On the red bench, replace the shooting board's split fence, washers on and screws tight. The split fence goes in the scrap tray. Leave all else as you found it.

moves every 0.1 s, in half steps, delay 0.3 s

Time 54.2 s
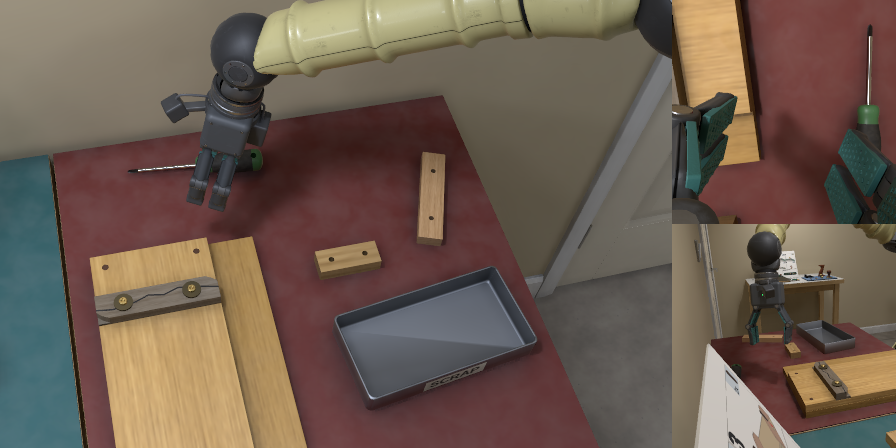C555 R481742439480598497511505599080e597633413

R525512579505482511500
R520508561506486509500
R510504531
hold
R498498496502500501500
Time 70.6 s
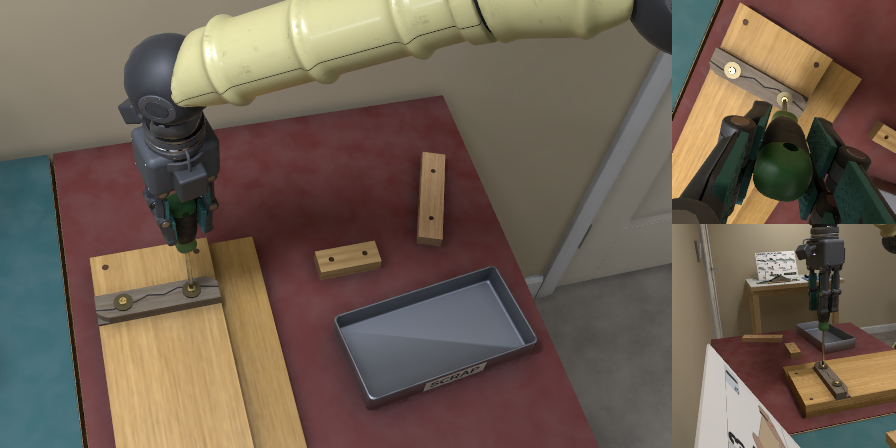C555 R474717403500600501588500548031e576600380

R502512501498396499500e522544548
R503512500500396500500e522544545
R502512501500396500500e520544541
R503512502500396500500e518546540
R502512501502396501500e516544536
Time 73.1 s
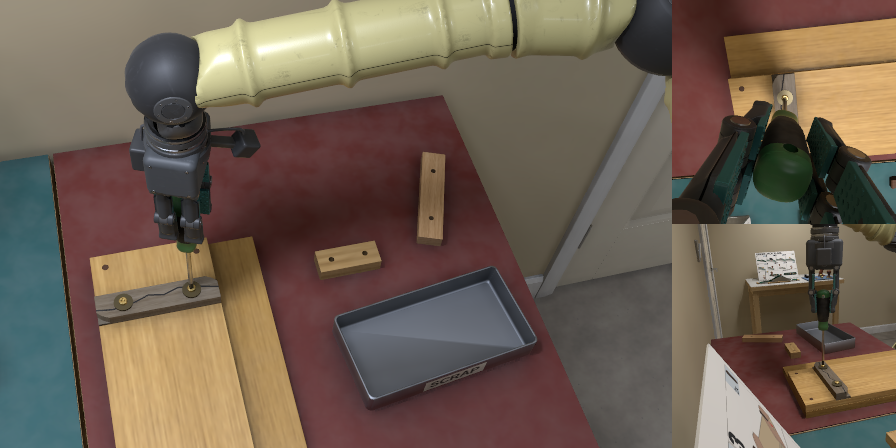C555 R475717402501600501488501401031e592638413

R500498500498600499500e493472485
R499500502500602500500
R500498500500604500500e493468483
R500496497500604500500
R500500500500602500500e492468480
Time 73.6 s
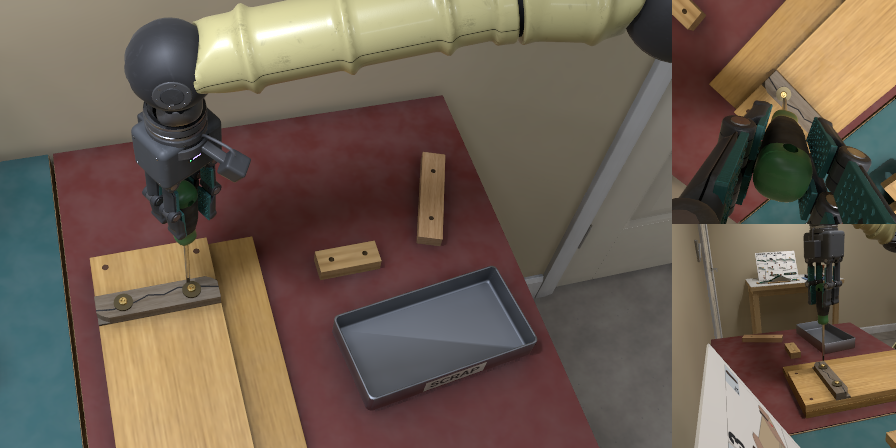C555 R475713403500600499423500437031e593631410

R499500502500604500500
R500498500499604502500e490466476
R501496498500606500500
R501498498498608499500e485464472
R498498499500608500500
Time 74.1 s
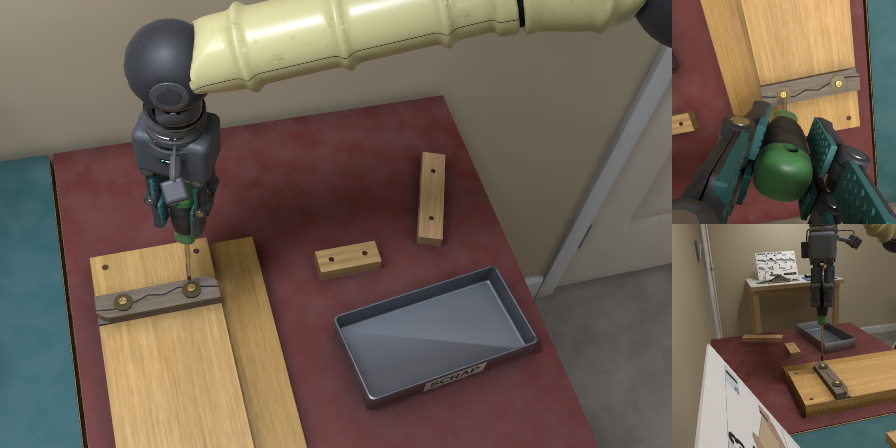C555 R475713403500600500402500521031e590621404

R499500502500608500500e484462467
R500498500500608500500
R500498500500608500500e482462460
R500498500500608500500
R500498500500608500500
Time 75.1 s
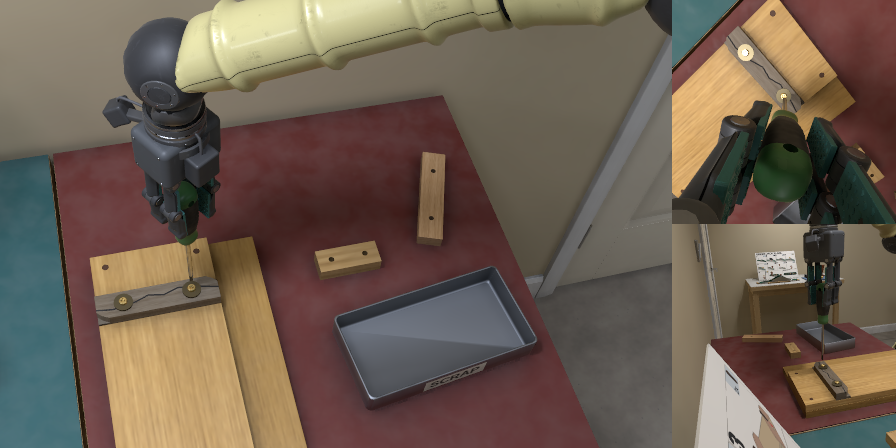C555 R475713403500600500567500574031e580600383

R500498503500578500500
R500498500500534500500
R500498500500508500500
hold
hold
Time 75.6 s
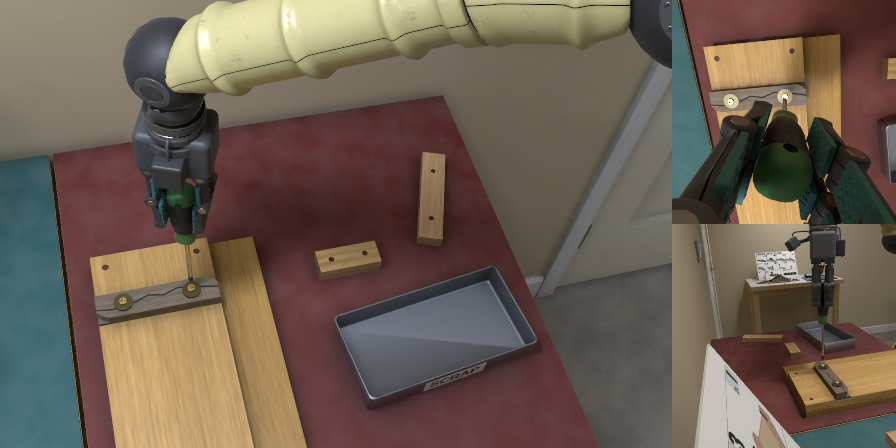C555 R474713403500600500599500486031e572593368

hold
hold
R501500498500502500500
R501510498500514500500
R500518497500522500500
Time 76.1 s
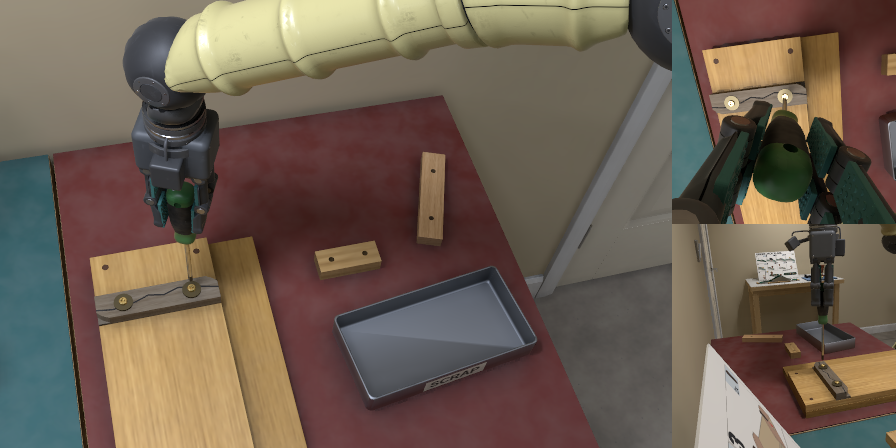C555 R474713403500600500599500485031e571592367

R500522497500516500500e488508499
R500520497500498500500e497510510
R500512500500454500500e512516531
R501506498500412500500e529524555
R500506500498394499500
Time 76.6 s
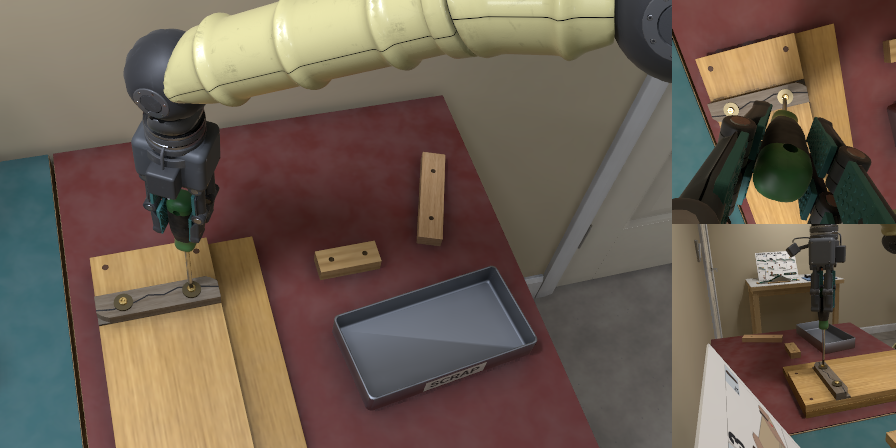C555 R474717403500600500597500474031e569593366

R500506500497392500500
R501506498497392500500e536538567
R501506498500390500500
R501506498498390499500
R503506500498390499500e531546559
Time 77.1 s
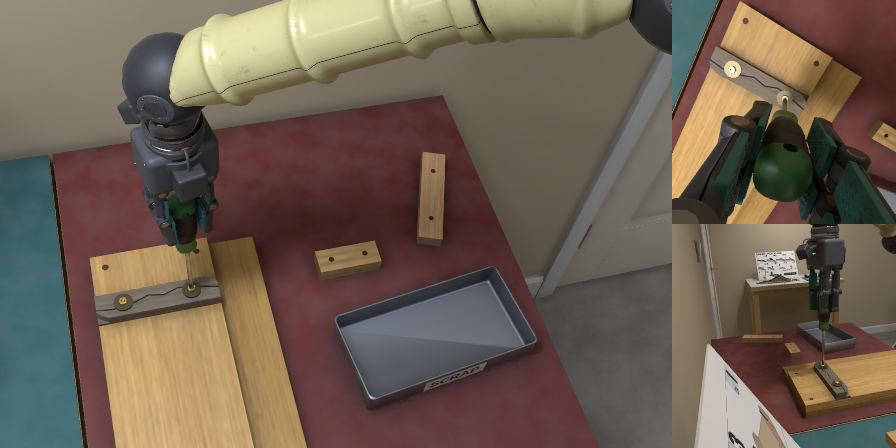C555 R474717402500600501588499548031e576599378

R503506500497390500500
R503506502497390500500
R502506501500390500500e522546545
R502506501500390500500
R502506501500390500500
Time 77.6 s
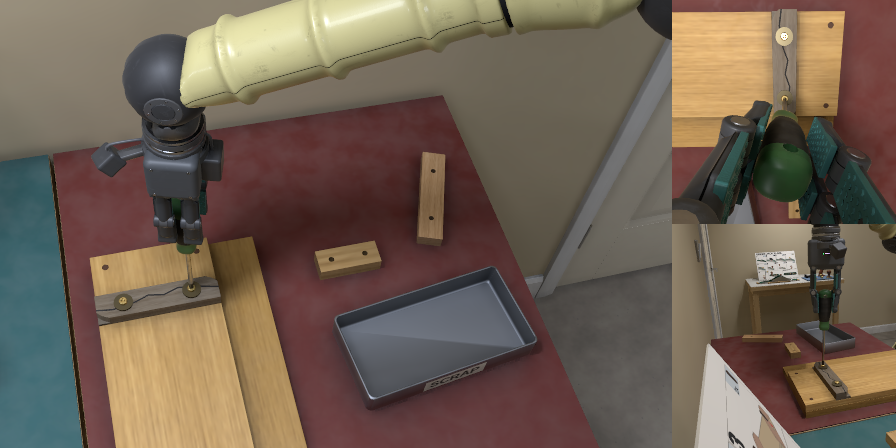C555 R474717402500600500503499600031e583609392

R502506501499390502500e519544536
R502506501500392500500
R500506503499394502500e515542530
R500506500499396502500e513544529
R500506500499396502500
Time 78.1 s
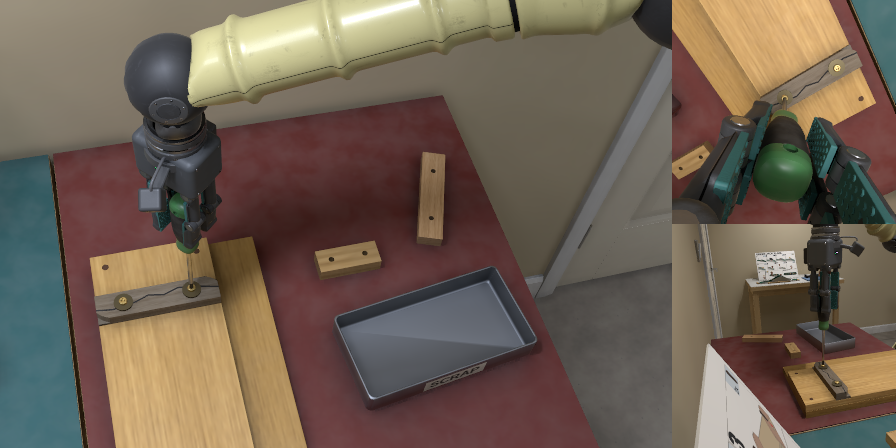C555 R475717402501600500410500544031e588620402

R500506500499394502500e511540525
R498506499499398502500
R499490502499438502500
R500470500498496503500
R500466497499550502500e507480493
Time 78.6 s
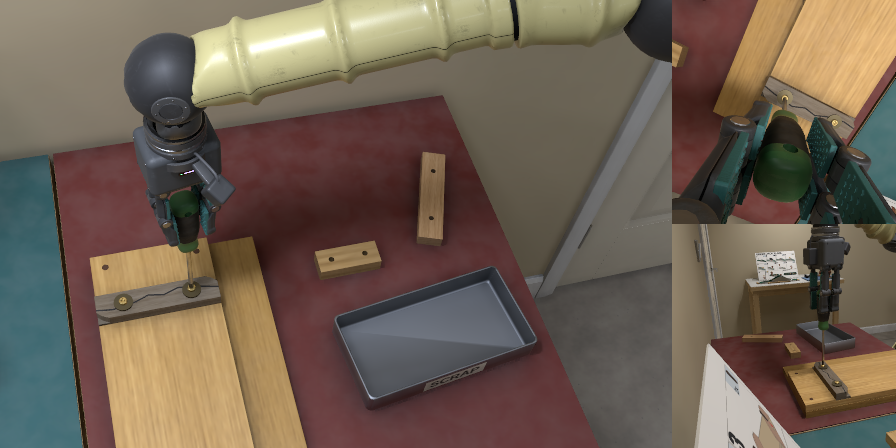C555 R475717402501600501414501449031e591629409

R501482498500584500500e498474486
R498498499500600500500e494468481
R499500502500604500500
R500498500500604500500
R501496498500606500500e490464476
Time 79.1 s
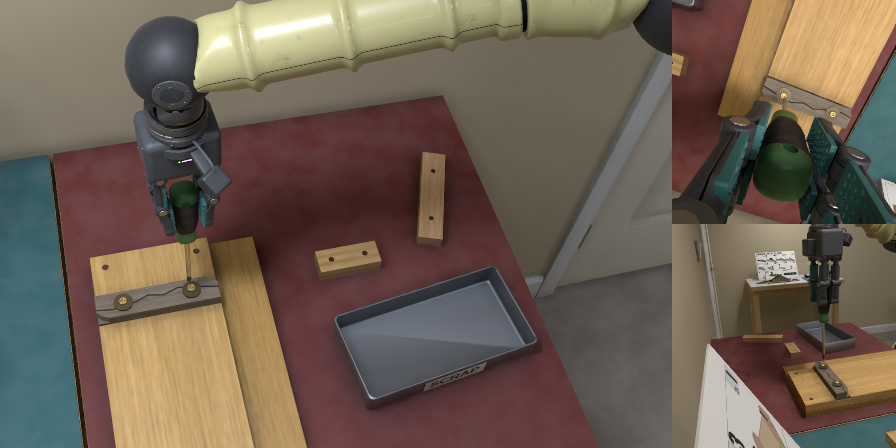C555 R475712402500600500403500475031e592627408

R501496498500608500500
R500500500500608500500e488464472
R500500500500608500500
R500498500500610500500
R498496499500610500500e482460460
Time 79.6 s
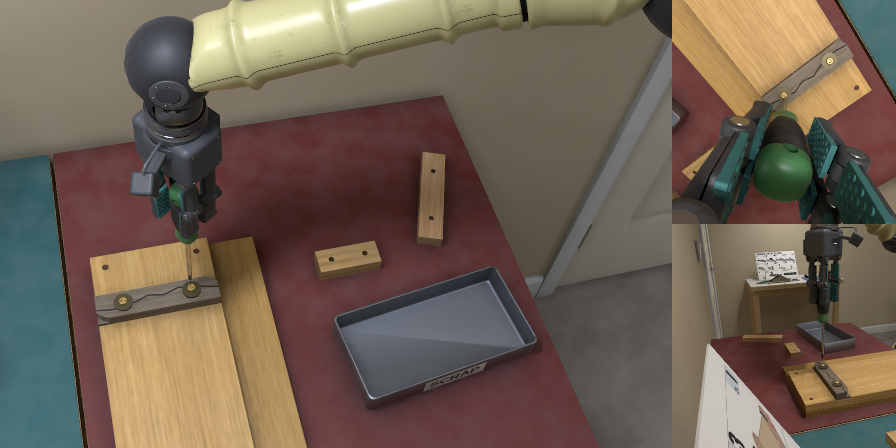C555 R475712402500600500428500569031e589616401

R498498499500608500500
R500498500499606502500
R500498500499610502500e478462455
R501498498500610500500
R500498500498608499500
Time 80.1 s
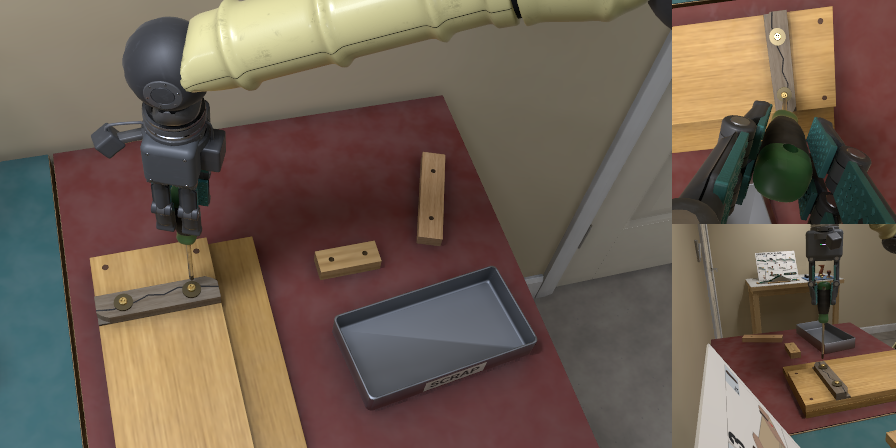C555 R475712402500600500513500599031e584606391

R500498500498608499500e470470446
R500498500500608500500
R500500500500606500500e465472438
R500498500500608500500
R500498500501608498500e462480436
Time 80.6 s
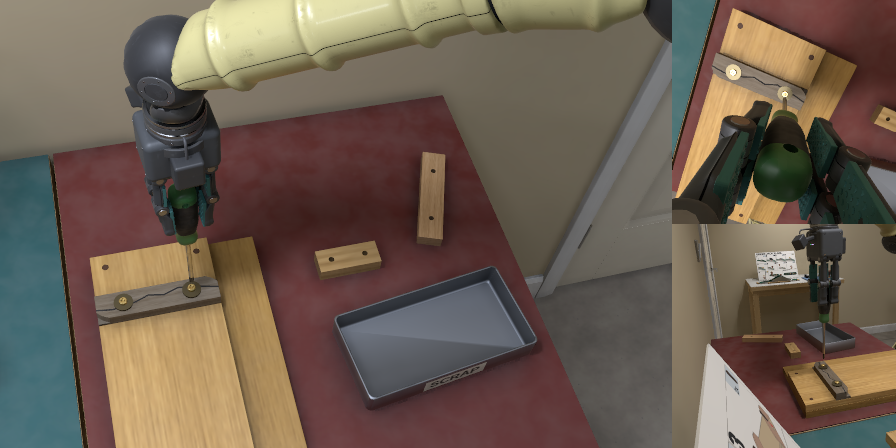C555 R475712402500600499596500527031e577596377

R500498500501608498500
R500498500500582500500
R500498500500538500500
R501500498500510500500
hold
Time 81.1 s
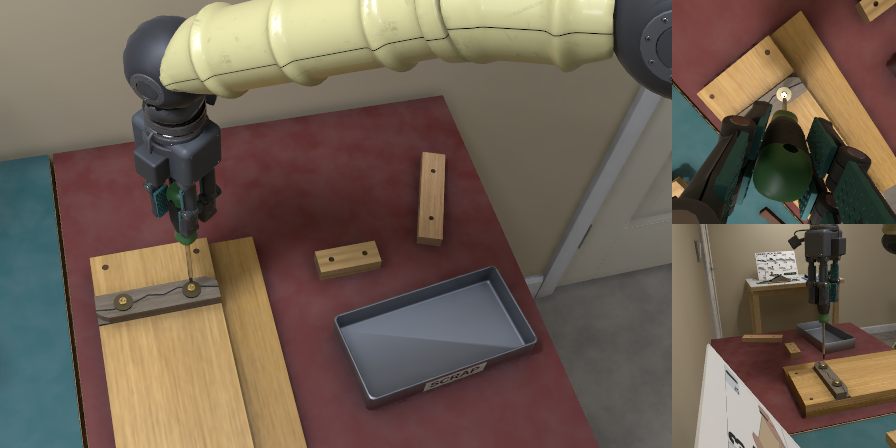C555 R475712403500600500574500433031e567590359

hold
hold
hold
R498498499
hold
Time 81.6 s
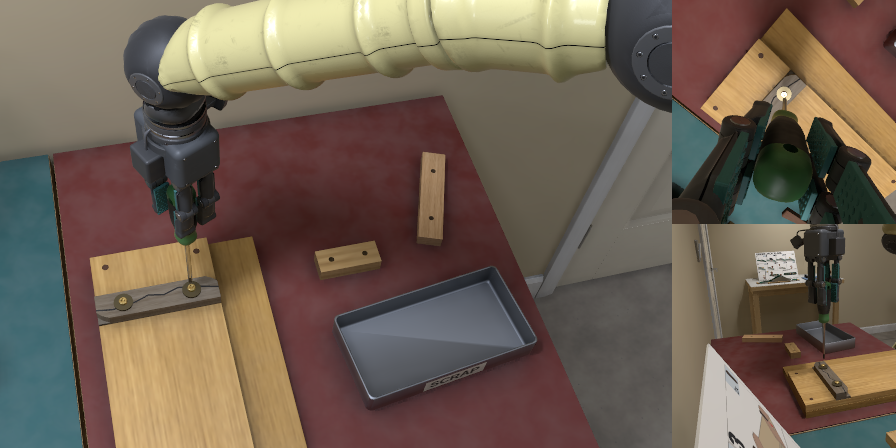C555 R475712402500600500567500426031e565589355

hold
hold
R502512501500516500500
R503524502500528500500
R502528501502520501500
R500522500502500501500
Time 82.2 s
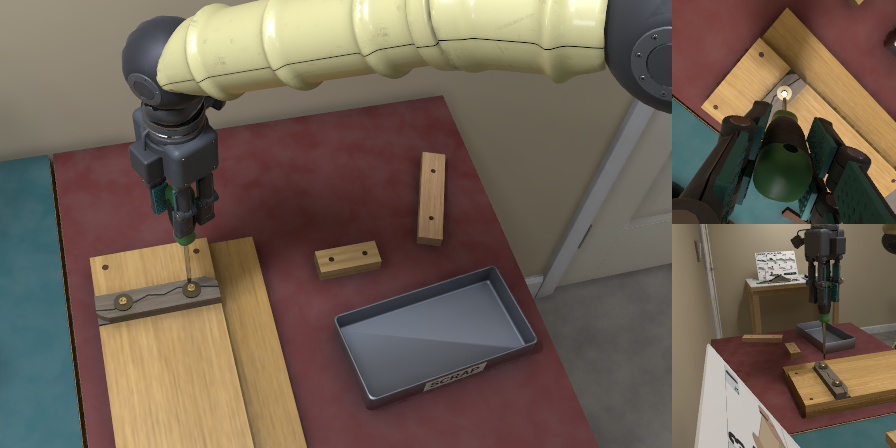C555 R475712402500600500567500426031e565589355

R500512500500456500500e514510535
R498506499500412500500e533514563
R499506502498392499500
R500506500498390499500
R500506497498390499500e543528575
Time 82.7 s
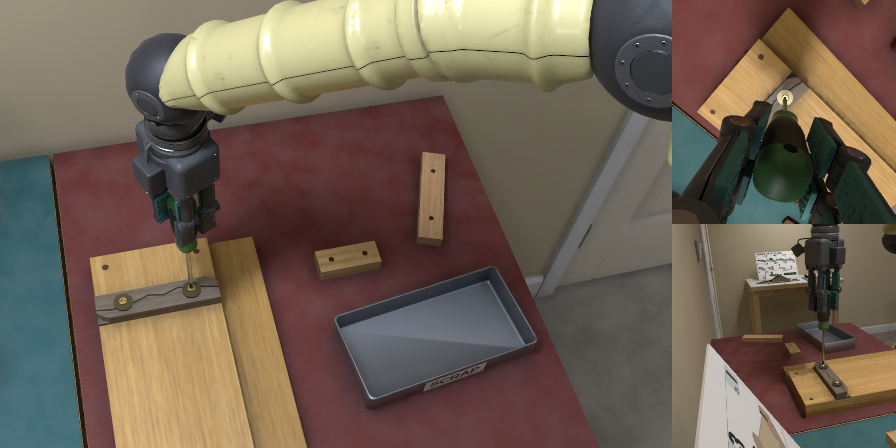C555 R475717403500600501567501426031e563591356

R500506497498390499500
R500506500497390500500
R502506501497390500500
R501506498498390499500e536542567
R501506498498390499500
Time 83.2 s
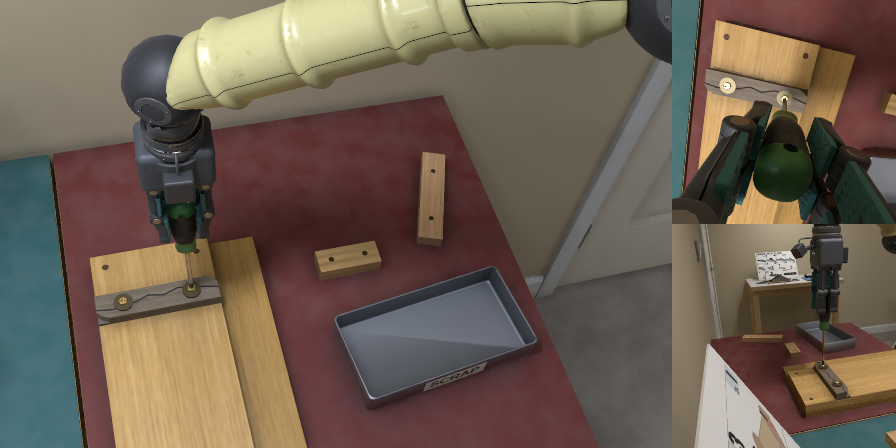C555 R474717402501600502598499520031e573596373

R502506501498390499500
R503506502498390499500e528546557
R502506501498388499500
R502506501498388499500
R502506501500390500500e521546542
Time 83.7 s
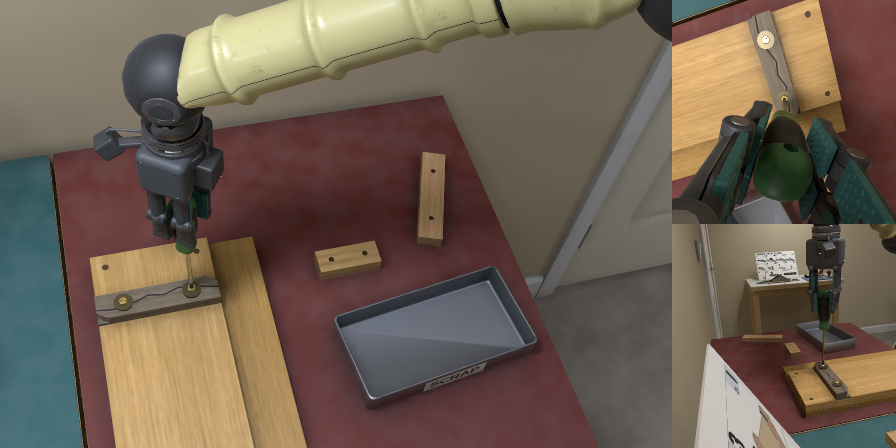C555 R474717402500600501522499598031e581605388

R502506501500392500500
R500506503500390500500
R500506503500390500500e517544534
R502506501499392502500
R500504503499400502500
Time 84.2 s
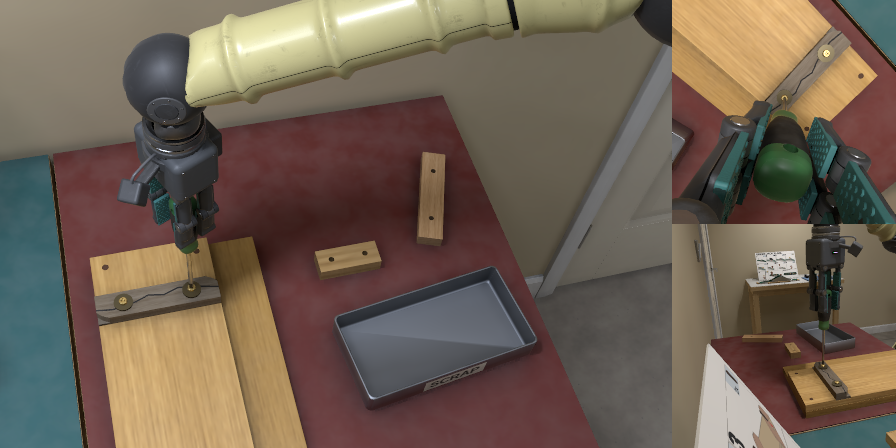C555 R475717402501600500426500567031e587617400

R499486502499448502500e511514513
R500468500500510503500e511488498
R500468497502558501500e503470485
R500484497500588500500e493466478
R498496499500602500500e490462473
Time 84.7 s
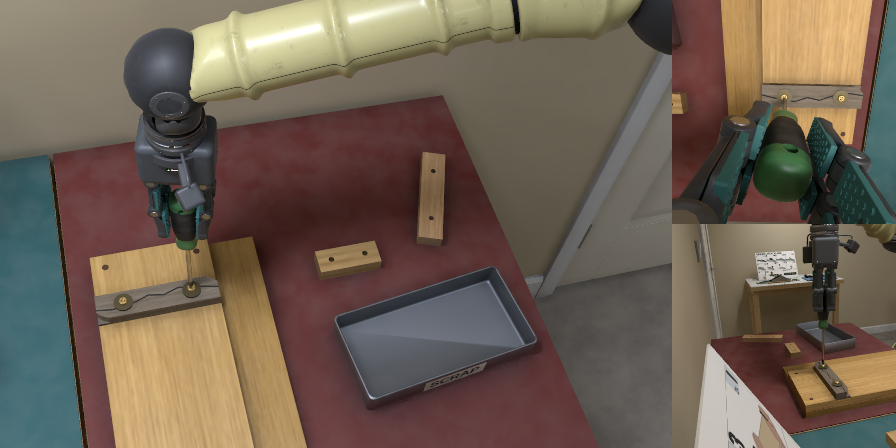C555 R475716402501600500400501500031e590625406

R500500500500608500500
R500498500499608502500
R501496498499608502500e486462468
R500498500500608500500
R500500500500608500500e480462459
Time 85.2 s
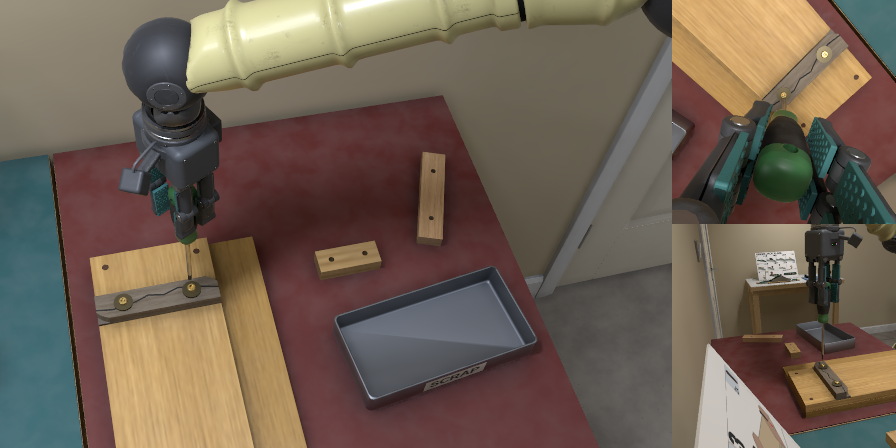C555 R475712402500600500439500579031e589615400

R500498500500608500500
R500498500500610500500
R501498498500608500500e475462453
R501498498500606500500
R500498500499608502500
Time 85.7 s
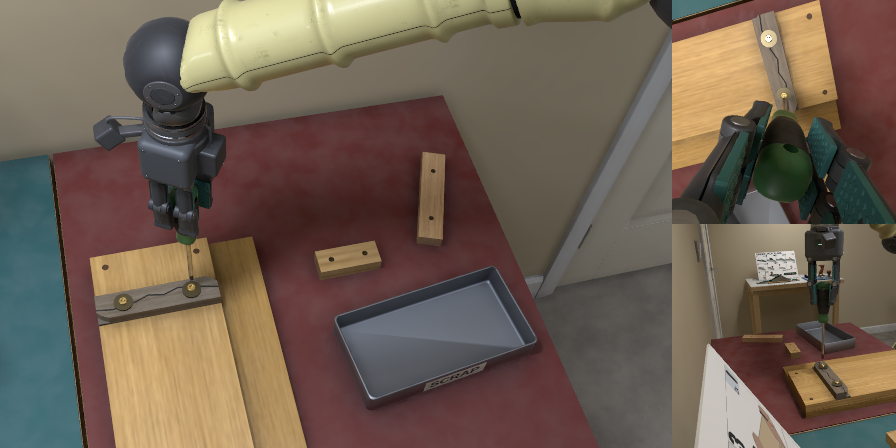C555 R475712402500600500538500593031e584604389

R500498500499610502500e469470443
R498498499500608500500
R500498500500608500500e465476438
R500500500500608500500
R501498498500608500500
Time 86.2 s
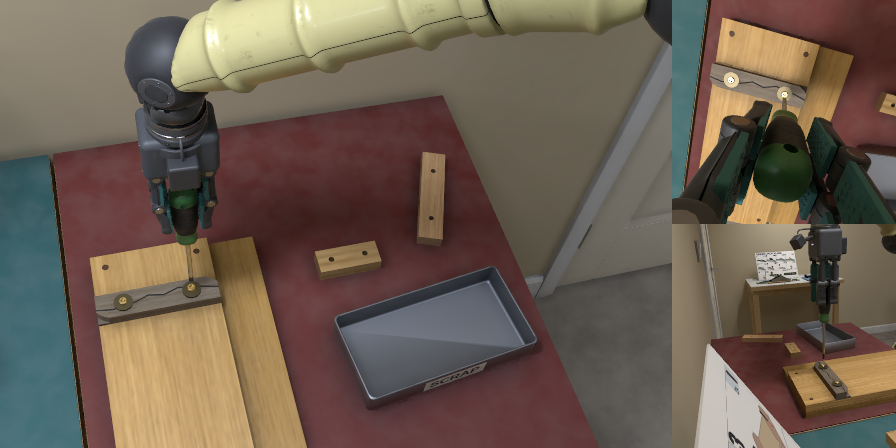C555 R475712402500600500599500514031e576595374

R501498498500608500500e460486435
R500498500500608500500
R500500500500608500500
R500498500500604500500e458498435
R500498500502570501500
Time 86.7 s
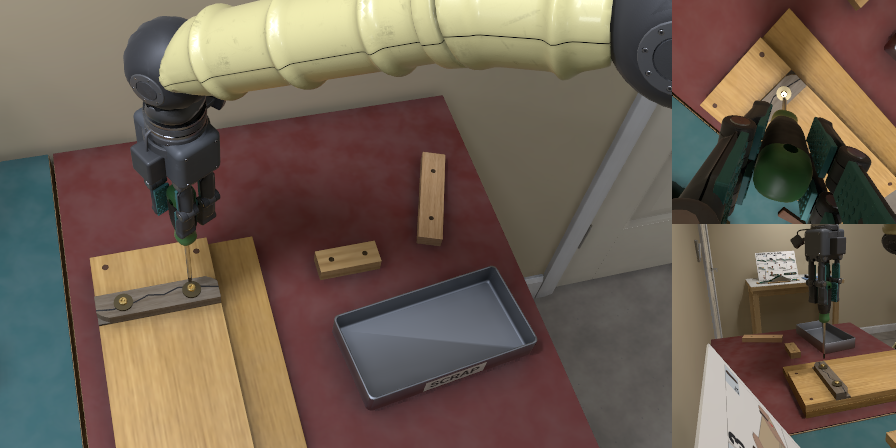C555 R475712402500600500561500421031e566589356

R500500500502526501500
hold
hold
R501498498500454500500
R500498497501408498500
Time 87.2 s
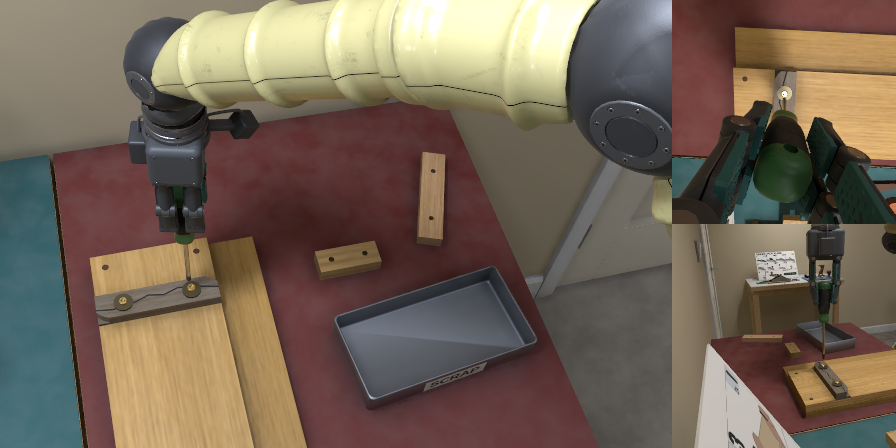C555 R475712402500600500503501400031e557589343

R502500501498394499500e545504571
R502500501498392499500
R499500502500392500500e545512574
R498500499500400500500
R500510500500424500500
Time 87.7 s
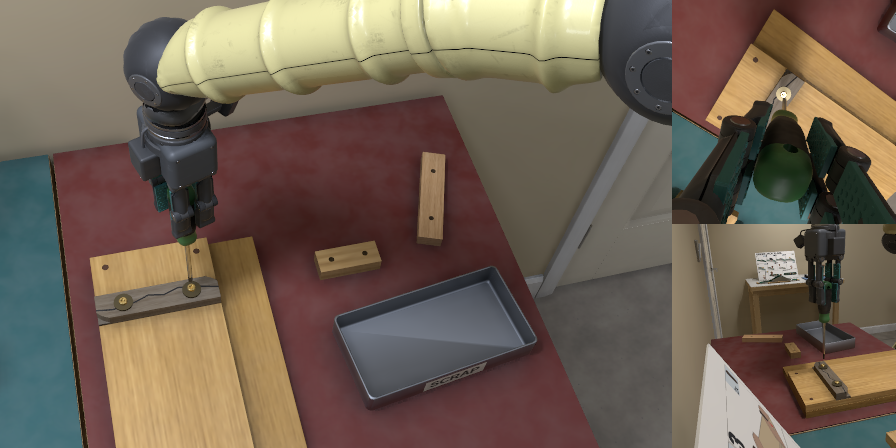C555 R475712402500600500564500423031e563589353

R498522503500452500500
R499526502498476499500
R498522499500486500500
R498510499500454500500e516518533
R500506497500412500500e529528555
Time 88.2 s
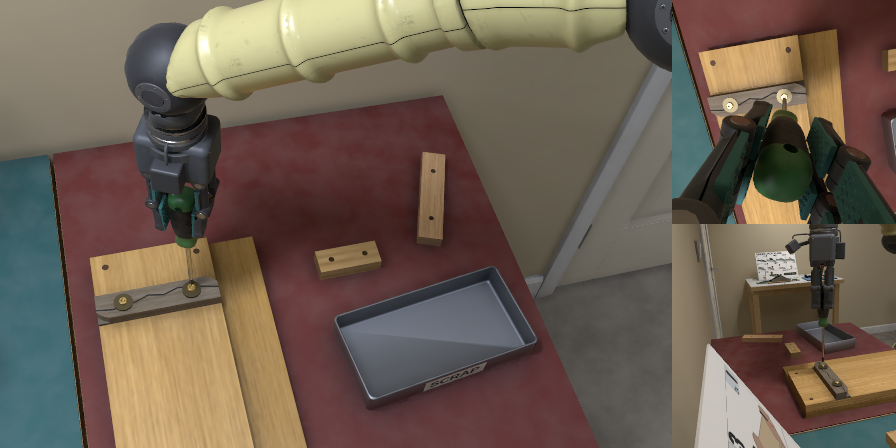C555 R475716403500600500599500484031e571593368

R500506500500394500500
R502506501497392500500e535536564
R501506498497392500500
R501506498500392500500e531542559
R501506498500392500500
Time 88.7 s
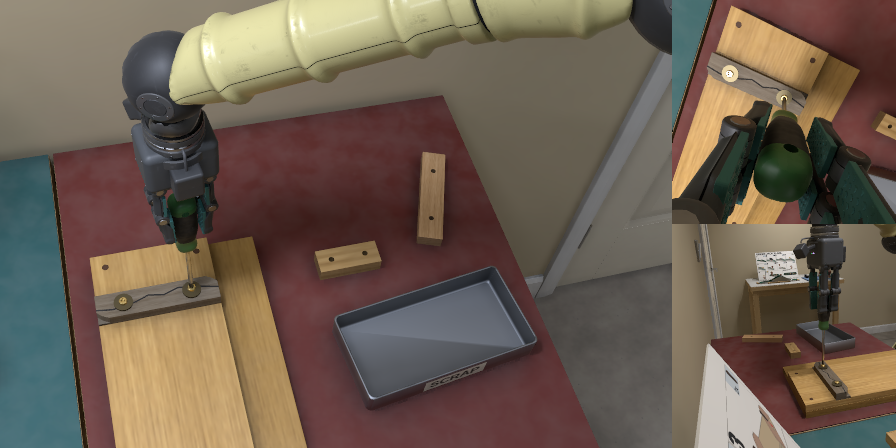C555 R474717403501600500587499549031e575598377

R502506501497390500500
R502506501497392500500e524546549
R503506500498392499500
R501506498500390500500e519546543
R501506498500390500500
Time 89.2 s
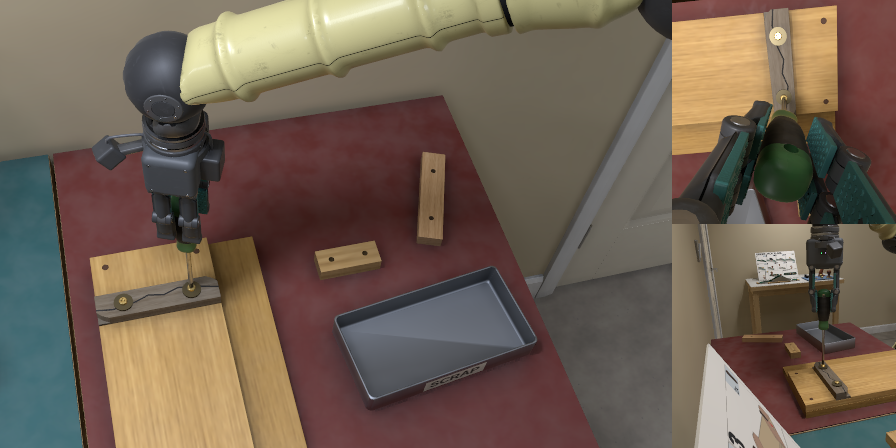C555 R474717402500600500511500599031e583608392

R502506501498392499500
R502506501498392499500e516546533
R502506501500392500500
R502506501500394500500
R500506500500396500500e510538524
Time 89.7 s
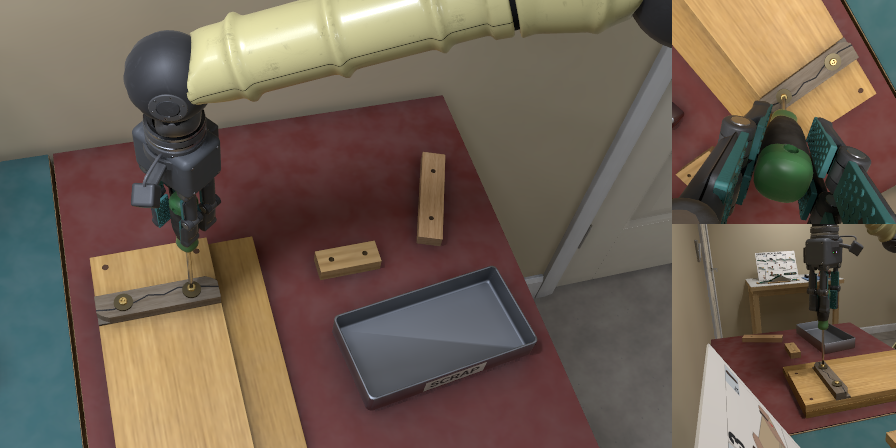C555 R475717402500600500420500560031e588619402

R501506498500396500500
R500506500500396500500e508536520
R500506500500398500500
R500490500498440499500
R500470500500500500500e506492499
